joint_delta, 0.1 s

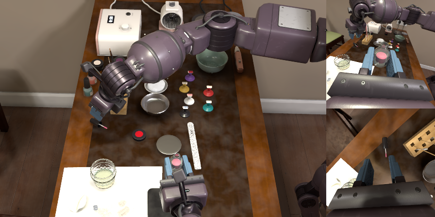R joints 135 41 -77 55 -113 85 -104, 976 -96 109, 34 -21 -92, -52 -86 0, 36. L joints 127 92 -88 108 23 37 65, 768 168 217, 19 -98 0, -98 -19 -2, 30. Torso joints 21. Camera 806 760 1047, 0 -68 -73, -100 -2 2

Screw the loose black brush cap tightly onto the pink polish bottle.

R480489490445484461479500 L500500500500500500500470
